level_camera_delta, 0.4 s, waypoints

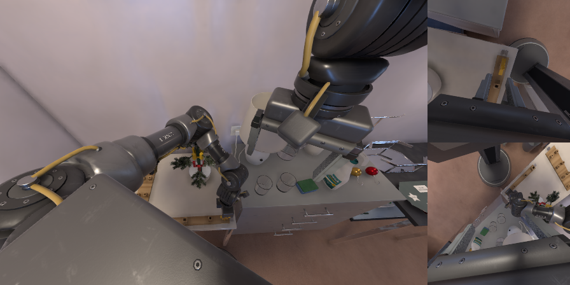R 128 218 155, 0 100 0, -88 0 48, 110. L 56 736 226, -1 100 0, 5 0 -100, 32. Base. Camera 868, 0 74 67, 100 0 0

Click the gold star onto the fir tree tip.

R500501500 L505588490500500500500 B500500500
